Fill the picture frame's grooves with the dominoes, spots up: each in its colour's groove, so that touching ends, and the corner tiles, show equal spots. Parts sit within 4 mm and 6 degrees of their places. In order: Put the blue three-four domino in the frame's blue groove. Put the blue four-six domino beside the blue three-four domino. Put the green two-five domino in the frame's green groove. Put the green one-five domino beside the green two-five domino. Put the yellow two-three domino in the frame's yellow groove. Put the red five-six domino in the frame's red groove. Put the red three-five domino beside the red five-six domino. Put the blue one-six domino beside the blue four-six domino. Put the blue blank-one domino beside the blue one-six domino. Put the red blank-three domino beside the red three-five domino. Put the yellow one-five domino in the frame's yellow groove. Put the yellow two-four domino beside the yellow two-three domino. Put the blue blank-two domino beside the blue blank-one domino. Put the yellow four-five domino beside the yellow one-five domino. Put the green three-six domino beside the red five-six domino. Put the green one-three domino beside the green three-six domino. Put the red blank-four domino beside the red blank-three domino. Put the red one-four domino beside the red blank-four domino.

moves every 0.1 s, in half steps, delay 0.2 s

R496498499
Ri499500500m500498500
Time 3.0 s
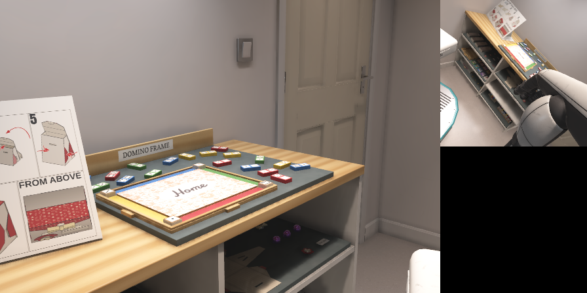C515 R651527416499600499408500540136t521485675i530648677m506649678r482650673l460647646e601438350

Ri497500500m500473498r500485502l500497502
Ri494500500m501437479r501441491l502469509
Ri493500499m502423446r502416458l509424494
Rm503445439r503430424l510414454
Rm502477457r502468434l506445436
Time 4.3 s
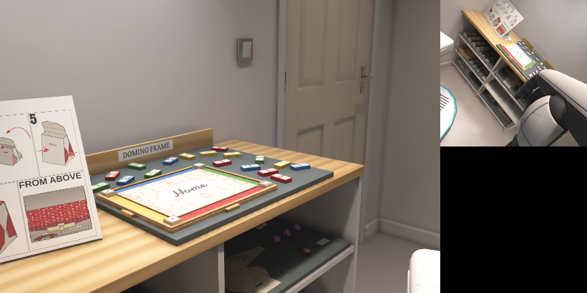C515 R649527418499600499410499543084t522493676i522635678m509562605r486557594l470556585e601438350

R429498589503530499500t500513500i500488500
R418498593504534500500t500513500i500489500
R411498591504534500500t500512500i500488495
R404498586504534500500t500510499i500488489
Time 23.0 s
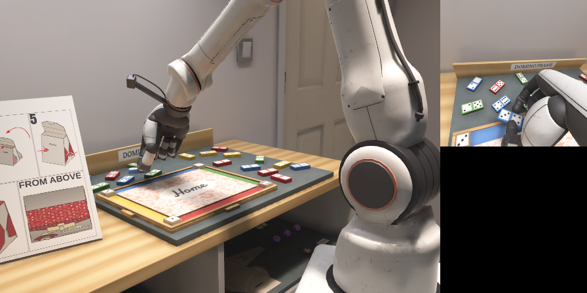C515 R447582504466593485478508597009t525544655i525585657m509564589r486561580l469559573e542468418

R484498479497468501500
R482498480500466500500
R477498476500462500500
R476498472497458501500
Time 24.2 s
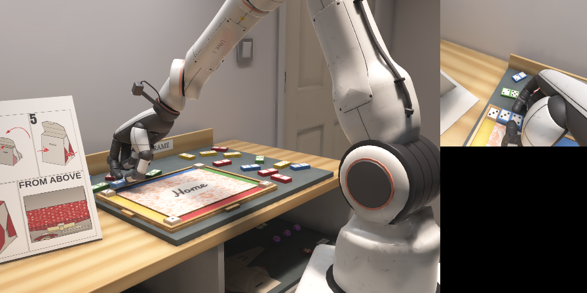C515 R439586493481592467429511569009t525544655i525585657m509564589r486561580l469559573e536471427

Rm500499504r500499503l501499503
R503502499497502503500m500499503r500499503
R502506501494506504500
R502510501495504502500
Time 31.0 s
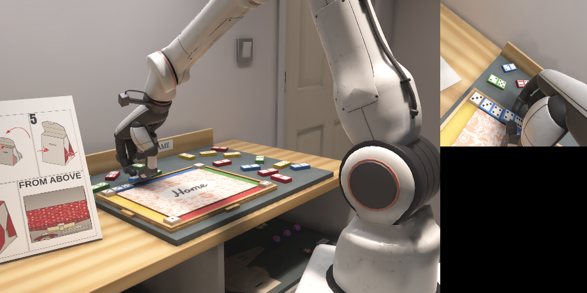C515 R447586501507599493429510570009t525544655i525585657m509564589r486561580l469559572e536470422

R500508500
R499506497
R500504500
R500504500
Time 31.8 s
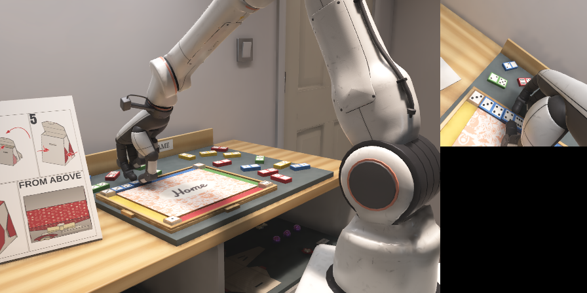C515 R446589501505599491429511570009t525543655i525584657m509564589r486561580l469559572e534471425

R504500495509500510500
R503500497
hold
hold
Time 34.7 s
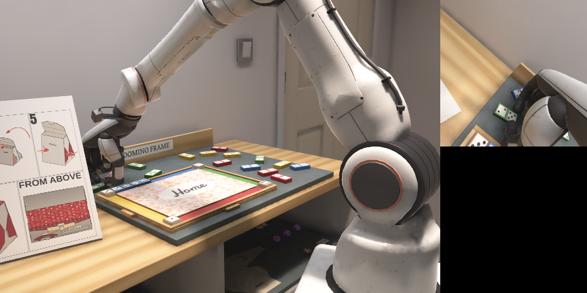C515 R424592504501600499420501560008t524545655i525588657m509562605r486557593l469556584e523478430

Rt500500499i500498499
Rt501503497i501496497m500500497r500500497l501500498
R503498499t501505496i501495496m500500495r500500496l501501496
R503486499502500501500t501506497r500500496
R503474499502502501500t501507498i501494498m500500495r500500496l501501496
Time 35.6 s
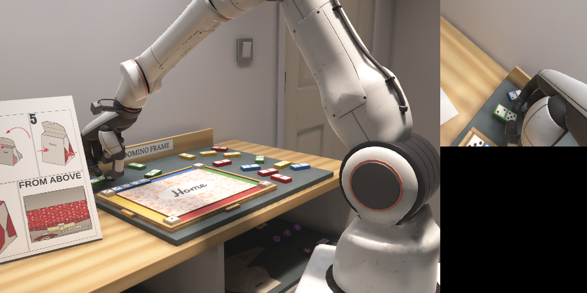C515 R425586505500600500422500563008t525544655i525585657m509562597r486557587l470557578e525476428

R560490518496542499500t500507497m500500496r499501496l500501497
R571496522497550497500m500501496r499501497l500501497
R586500526497558497500
R598500530497566497500m500502498r500502498
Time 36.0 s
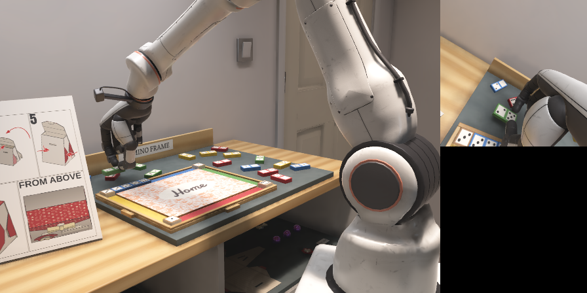C515 R436582508500600498442502581008t525545655i525585657m509562592r486558582l469559574e530473425

R609500534495574496500
R615498536495580496500
R619500536495582496500
R619500536493582495500
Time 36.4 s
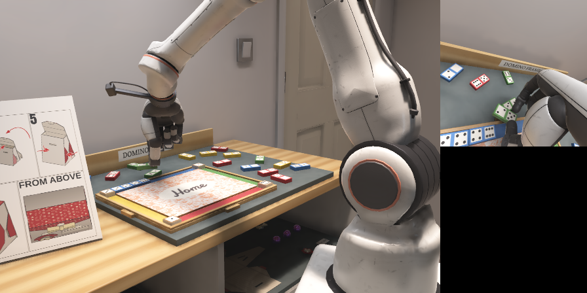C515 R458582515498600494490505599009t524545655i525586657m509564589r486560580l469559573e535470422

R613502534492580497500
R602504529494572498500
R583510524497556497500
R556518516497538497500
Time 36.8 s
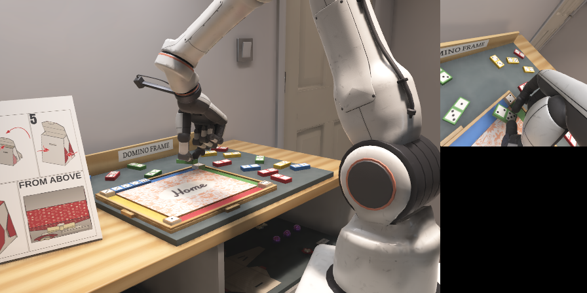C515 R482582523493599492549510587009t524545655i525586657m509564589r486560580l469559573e537471425

R531518507499522497500
R513516500499510497500
R503508499
hold
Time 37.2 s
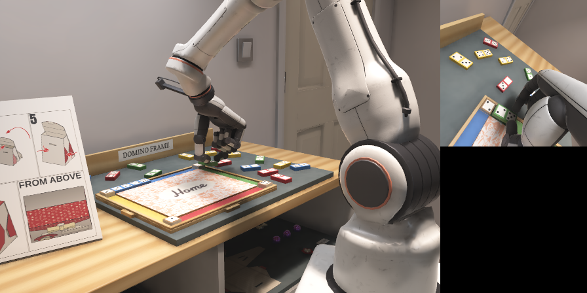C515 R493585526492599493569511571009t524545655i525586657m509564589r486560580l469559573e536472430

hold
hold
R503502497506502502500
R504506495511502506500
R502508494509502505500
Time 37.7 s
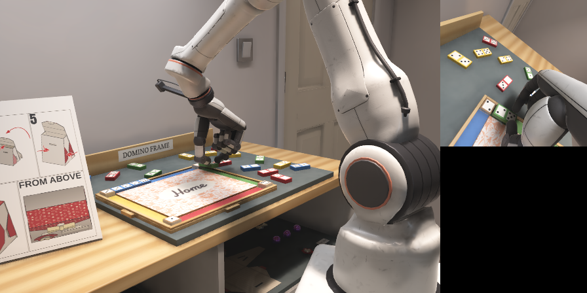C515 R493586526492599493570511571009t524545655i525586657m509564589r486560580l469559573e535473430

R501508498
R500508500
R502504501
R504502501
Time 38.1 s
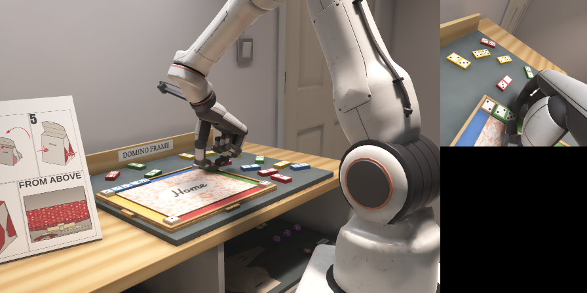C515 R493588526489599498570509570009t524545655i525586657m509564589r486560580l469559573e536472429

R503502503
R500502500504500495500
R499500497507500492500
R497502497510500491500
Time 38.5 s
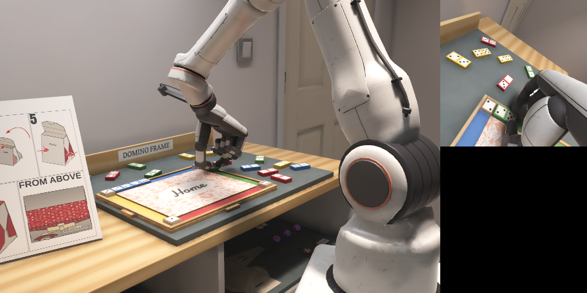C515 R493589527489599498570509570009t524544655i525585657m509564589r486560580l469559573e536473430

R497502497510500491500
hold
R499500497
hold
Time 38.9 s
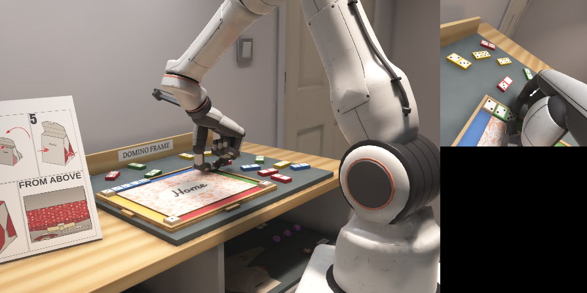C515 R493589527496600504571500571009t524544655i525585657m509564589r486560580l469559573e534473429

hold
Rt500505498i501495497r500501499
Rt500502499i500498499
R503492499t500499500i500501500r500499500
R504484501500502500500t500498500r500499500
R515474510500510500500t500497500i500503500
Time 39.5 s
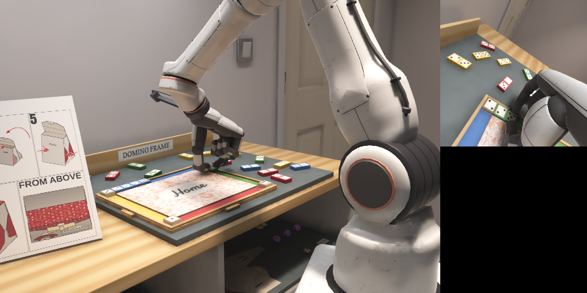C515 R492589527497600505571499571009t524544655i525585657m509564589r486561579l469559573e533473429

R530472522500522500500t500495500i499507500m500499505r500499502l500499502
R549476541498538499500i499507500m500498510r500498508l501497507
R566486557496552499500t500498500m500497511l500499506
R581494570494562498500m499500508l500499503
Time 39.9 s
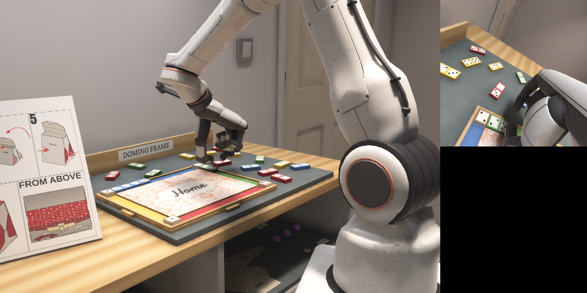C515 R497584530497600505579499562015t524540655i525590657m509563592r486559581l469559574e534473430

R590500578494568498500m499500506r500500503l500500502
R587504575496568499500t500501500r500500503l500500503
R579508568496562499500m500500503l500500502
R563518553498548499500r499500503l500500502
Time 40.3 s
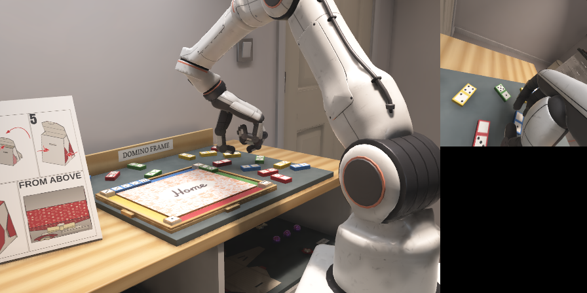C515 R514583546500600502598500519017t524539655i524594657m509562603r486557588l469557579e532483446

R546526536498532499500r499500503l501500502
R523522517500518500500r500500503
R509514505l501499502
R502506501
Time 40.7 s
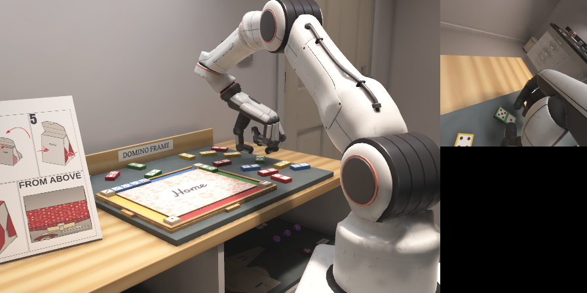C515 R526588556500600499599500486016t524540655i524594657m509562605r486557592l469557583e532497463

R501500498
R501498498500500500500l500499501
hold
hold
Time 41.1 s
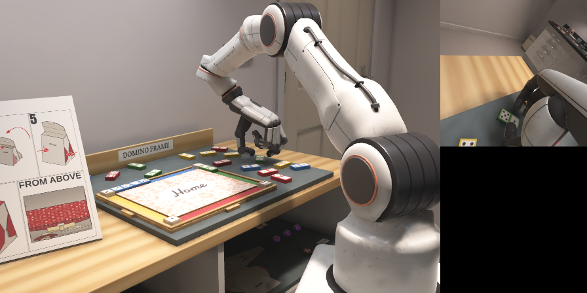C515 R527589557500600500599500485016t524540655i524594657m509562605r486557593l470556584e532499464

R500506496t500502500i500496500
R500512496501500498500t500505500i501494500
R500510496
R501502498i501494500
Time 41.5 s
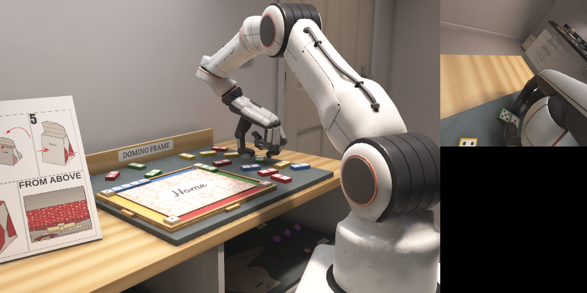C515 R527590557500600500599500485015t524541655i524592657m509562605r486557594l469555585e532499465

Ri500494500
R501498498t500501500i500494500
Rt500498500i500498499
Rt500501499i500497498m500500499r500500499l501500499
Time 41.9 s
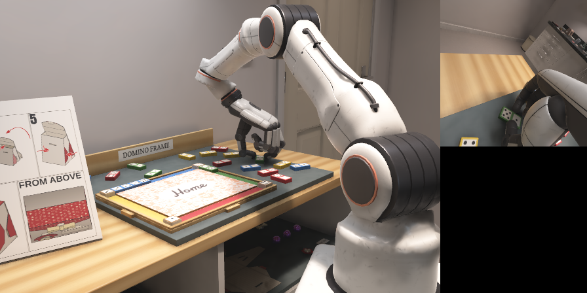C515 R527591557501600500599499485008t524544655i525586658m509562605r486557594l469555585e532500465

Rt501504498i501496497m500500496r500500496l501501496
R501496496t501506497i501495497m500500495
R501486496m500500495r500500496l501501496
R500476496501498503500t500508497i501493497m500500495r500500496l501501496
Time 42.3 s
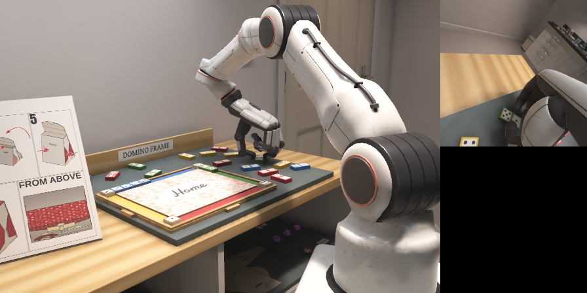C515 R527592557501600500599499485008t525543655i525584657m509562602r486557591l470556582e532500465

R493464485501492503500m500500496r500500496
R481458470499480502500m500500496r499501496l500501497
R464466448500462504500m500500496r499501496l500501497
R451480426500448504500
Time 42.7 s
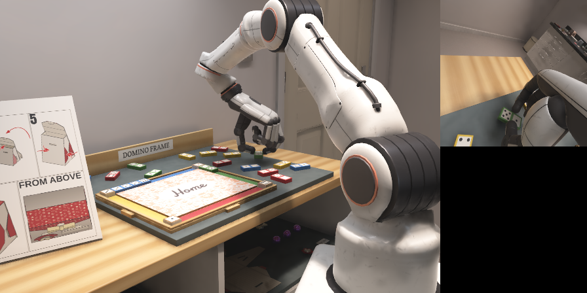C515 R525586555499600500599501489008t524544655i525585657m509562596r486557586l470557578e533497462

R440488409500438506500i501493497m500500496r500501496l500501497
R432494402499432508500
R435498405497432508500m500501497r500502497l500501498
R439500411496436505500
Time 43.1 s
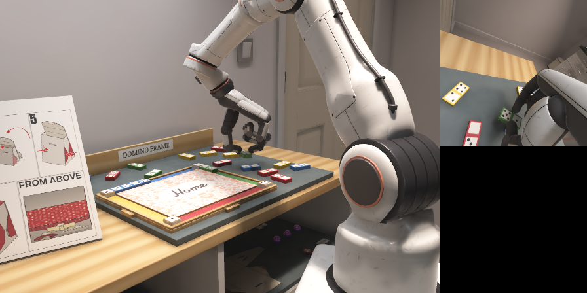C515 R513583539495600499595505531008t524544655i525585657m509562592r486558582l469558574e535480444

R452504433496452505500m500502498r499502499l500501499
R466510453496466505500
R482512474497482503500
R495510490499494502500
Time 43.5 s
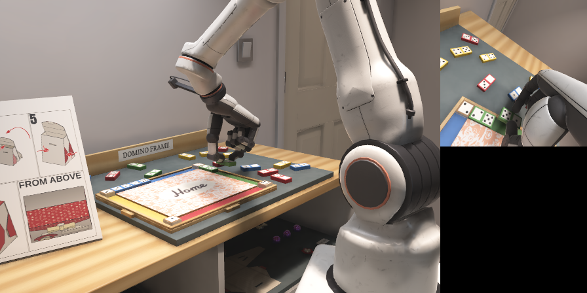C515 R501584521493600494574509567009t524544655i525585657m509564589r486560580l469560573e540470426

R501506498
R502502501499500502500
hold
hold
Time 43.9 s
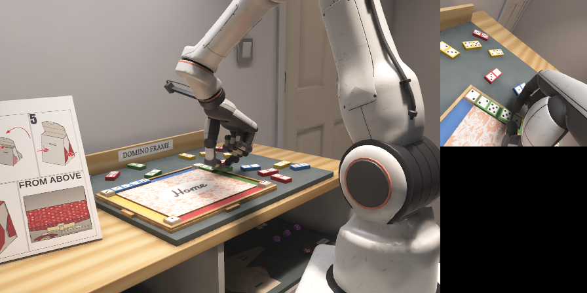C515 R500586519493600493569510571009t524544655i525585657m509564589r485560580l469560572e541469424

R503502499502504501500
R502506501504508501500
R500510500
R500510500
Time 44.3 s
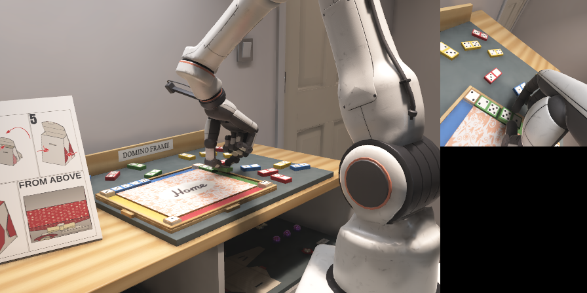C515 R500586519492599494571510570009t524544655i525585657m509564589r485560580l469560572e541469424

R502508501
hold
R502502501
R502502501502500501500
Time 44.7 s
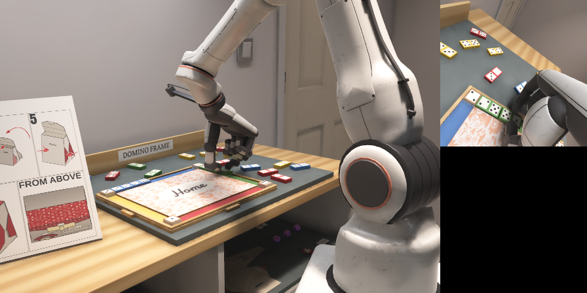C515 R500589520492600495572510569009t524544655i525585657m509564589r485560580l469560572e540470425

R500502500505500498500
R498500499509500493500
R497502497510500489500
R497502497508500490500
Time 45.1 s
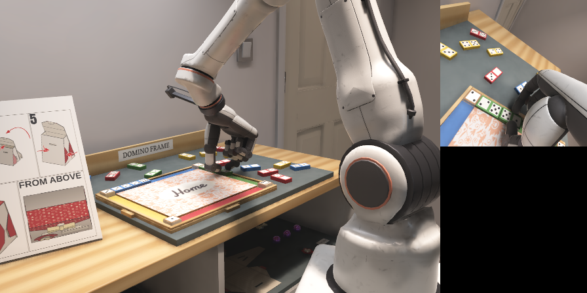C515 R500589520493600497572507569009t524544655i525585657m509564589r485561580l469560572e539470425

R499500497504500495500
R501500498503500499500
hold
hold
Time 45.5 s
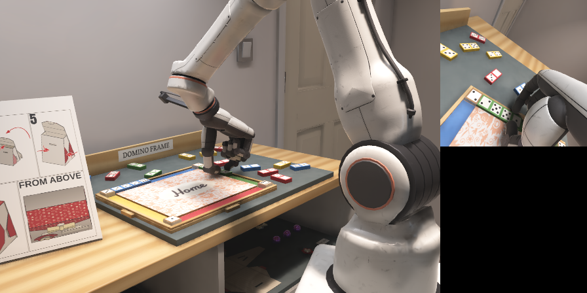C515 R499589520499600502572499569009t524544655i525585657m509564589r485561580l469560572e537471425

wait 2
Rt501504499i501497499
Rt500501500i500499500
R500490500t500499500i500501500
R499480504t500498500i500502500
R490470520502500501500t500497500i500503500
R478470541503498503500t500494500i499508500m500498506r500499502l501497503
